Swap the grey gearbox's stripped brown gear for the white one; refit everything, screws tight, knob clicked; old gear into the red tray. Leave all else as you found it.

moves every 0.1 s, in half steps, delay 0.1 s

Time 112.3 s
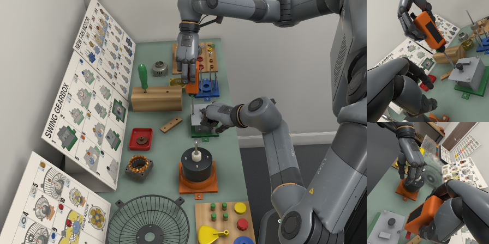C544 R496674483499600500478500402036t514520623i526571624m506573624r486543556e578650535 L511694446474594520577533445009t517471624i525436625m506456575r487460567e549654333

R500496503498486499500
R502478501498492499500
R508464503500502500500
R520454511500508500500t503534489i499483495
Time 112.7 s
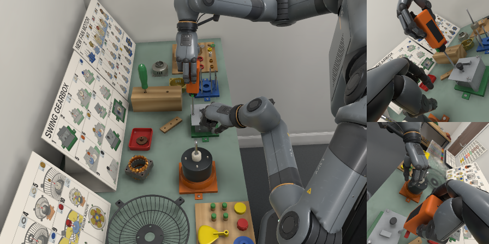C544 R497673484501600500485500401036t518520623i526572625m506573625r486543556e577649535 L509695447474595520577532445009t517471624i525436625m506456575r487460567e549654332

R538448523500512500500
R563476537500516497500
R562496544500520497500
R550500543500518497500
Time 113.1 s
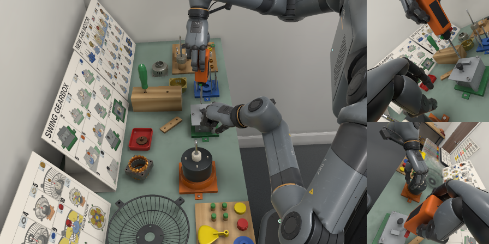C544 R507665491500600500474500404036t517520623i526572624m506572625r486543556e588648542 L511694446474594520577533445009t517471624i525436625m506456575r487460567e549653332

R535506530500512497500
R520514513500506497500
R509518502
hold
